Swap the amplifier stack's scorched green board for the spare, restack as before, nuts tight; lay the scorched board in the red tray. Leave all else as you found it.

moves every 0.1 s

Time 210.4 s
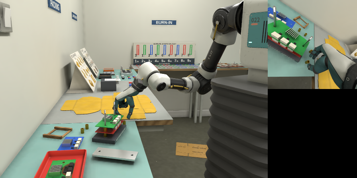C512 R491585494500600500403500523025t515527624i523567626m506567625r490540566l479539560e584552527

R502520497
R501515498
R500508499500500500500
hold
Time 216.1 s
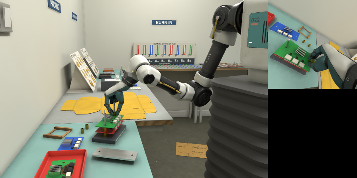C512 R481575481500600500403500523006t515534625i524555626m506555626r490542557l478541552e573559502

R501498499t500497500i500503500m500503500
Rt500495500i500505500m500505500
Rt500491500i500512500m500513500r500499504l500499503
Rt500495500i500510500m500510500l500499504
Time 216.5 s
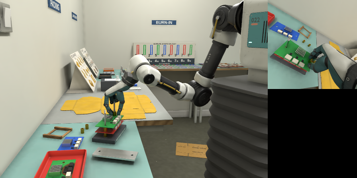C512 R481575481500600500403500523018t515528625i524561626m506561626r490542558l478541553e573559502

Rt500498500i500506500l500499502
Rr500500502l500500502
Rt500501500r500500502l500500503
Rr500500502
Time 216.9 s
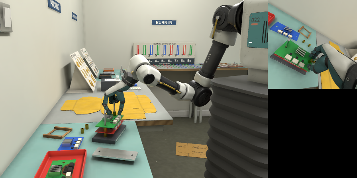C512 R481575481500600500403500523026t515526625i524567626m506567626r490541563l478540558e573559502

Rr500500502l501500502
R500496499r500500502
R500488499r500500502
R500478499l500499501
R501468499r500499501
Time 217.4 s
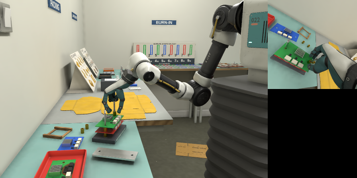C512 R481571481500600500403500523026t515527625i524567626m506567626r490541565l479539559e571559502

R500464499
R498462500
R492464500
R475475501
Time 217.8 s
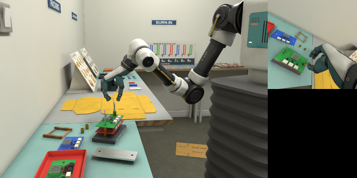C512 R480558481500600500403500523026t515527625i524567626m506567626r490540566l478539560e563556502

R457487502
R448501503
R449510503
R458525503
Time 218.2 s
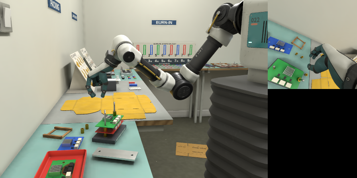C512 R462557482501600500403501523026t515527625i524567626m506567626r490540566l478539560e550550498

R468537502
R480548501
R489550500
R496546500
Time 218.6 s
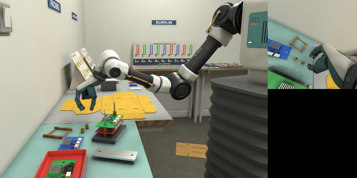C512 R452573483501600500403501523025t515527625i524567626m506567626r490540566l478539560e550550495

R499537500
R501520500
R502508499
hold
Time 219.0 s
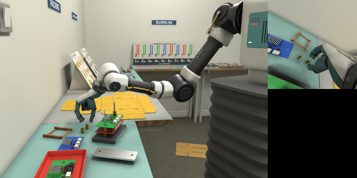C512 R452583483500600501403500523025t515527625i524567626m506567626r490540566l478539560e552552494

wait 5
R502497500
hold
hold
hold
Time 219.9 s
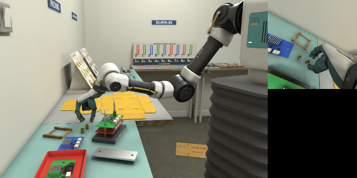C512 R452583483500600501403500523025t515527625i524567626m506567626r490540566l478539560e552552494

R501508500
R501517501499500500500
R502520501
R501513500
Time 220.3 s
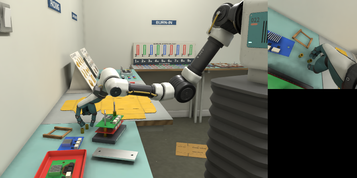C512 R452589483501600500403501523025t515527625i524567626m506567626r490540566l478539560e553553495

R502507499500500501500
hold
hold
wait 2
Rt500506500i500494500m500494500
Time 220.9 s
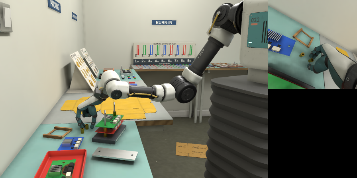C512 R452591483500600500403500523025t515527625i524567626m506567626r490540566l478539560e554553494

hold
Rt500506500i500494500m500494500
Rt500506500i500494500m500494500
Rt500505500i500494500m500494500
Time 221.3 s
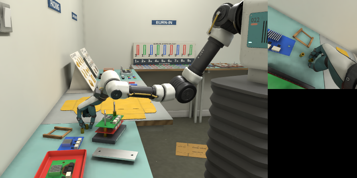C512 R452591483500600500403500523011t515534625i524560626m506560626r490540566l478539560e554553494

Rt500506499i500493499m500494499
Rt500501499i499498499m500494499
Rt501505499i499497499m500498499
Rt501510497i499496499m500497498r500501498l501501498
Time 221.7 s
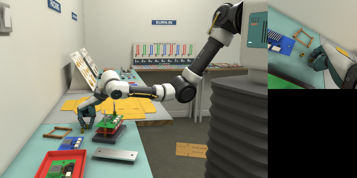C512 R452591483500600500403500523006t515534625i524556626m506555626r490540566l478539560e554553494

Rt501510497m500499498r500500497
R501494500t501507498i499497499r500500497l501500497
R501488500i499496499m500497499r500500497l500500498
R500477500r500500497l500500498
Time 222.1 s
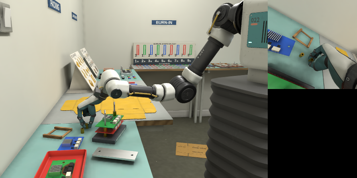C512 R452589483500600500403500523005t515537624i524557626m506557625r490540562l479539557e554553495

R501466499i499495498r500501498l500501498
R503455497
R506447494r500501499l500501498
R510445488t501507498r500501498
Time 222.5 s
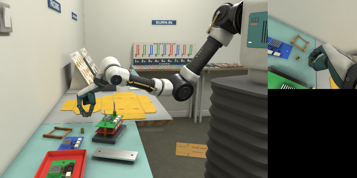C512 R453574482500600500403500523005t515536625i525556626m506556626r490541560l479540554e551551496

R516447480t501508498m500496498
R524458470l500500499
R531470461r499501499
R535484456
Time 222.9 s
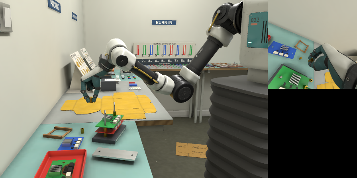C512 R461558472499600499403500523005t515536625i525556626m507556626r490542558l478541553e550552486

R536493455
R534499459
R527501467
R518502479
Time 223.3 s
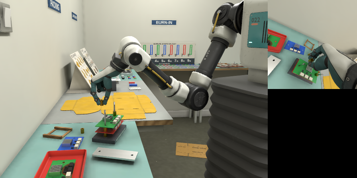C512 R473557457500600500403500523005t515536625i525556626m507556626r489542558l478541553e560555468

R509501490
hold
R501499499
hold
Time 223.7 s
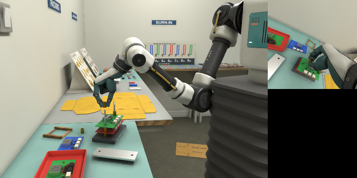C512 R475558455500600500403500523005t515536625i525556626m507556626r489542558l478541553e562555465

hold
R502501499
R502504499499500501500
R502506499
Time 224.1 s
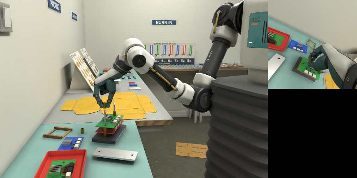C512 R475559454500600499403500523005t515536625i525556626m507556626r489542558l478541553e563555465

R502504500
R502504500
R501504499
R501502499
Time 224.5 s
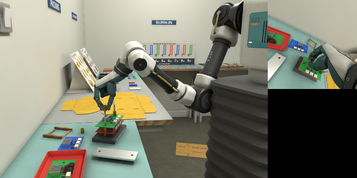C512 R476561454499600499403500523005t515536625i525556626m507556626r489542558l478541553e564556465

hold
hold
R502509500
R501520500
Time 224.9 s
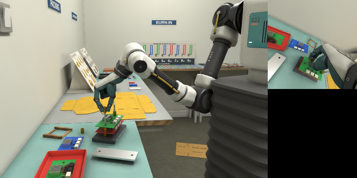C512 R476564454499600499403500523005t515536625i525556626m507556626r489542558l478541553e565556466

R502529500
R501528500500500501500
R502523500
R501515499t502509497r500500499l501501499
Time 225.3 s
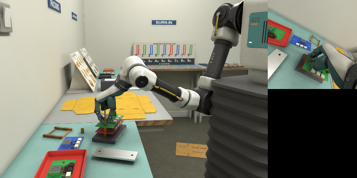C512 R476574454499600499403499523005t515536625i525556626m507556626r489542558l478541553e570559468

R501505499
hold
hold
hold
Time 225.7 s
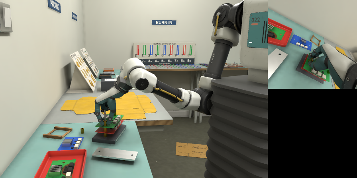C512 R476575454499600499403499523005t515537624i525556626m507556626r490542557l479542552e571559469

Rt501504499i499497499m500498499
Rt499500500i500499500m500499500
Rt500498500i500502500m500502500
Rt500496500i500504500m500505500
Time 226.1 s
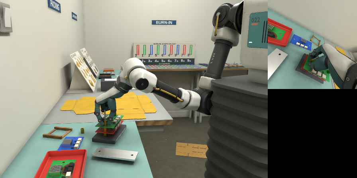C512 R476575454499600499403499523008t515534625i525558626m507557626r490542557l479542552e571559469

Rt500490499i501511499m500511499r500500502l500499502
Rt500479499i499522499m500522499r500500503l501498503
Rt500471500i500529500m500529500r500500504l501498503
Rt500478500i499522500r500498505l501498503
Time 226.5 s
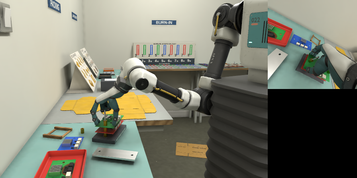C512 R476575454499600499403499523060t515510625i525585626m507585625r490542561l479539555e571559469

Rl500499503
Rt500497500r500498503
Rr500500502l500500502
Rr500500502
Rl500500501
Rl500501501
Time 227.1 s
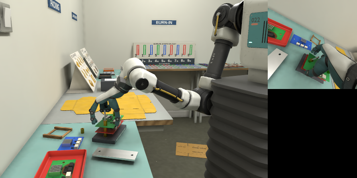C512 R476575454499600499403499523072t515503625i524591625m507591625r490540566l478539559e571559469

R501492500
R501482500
R501471499
R501465499
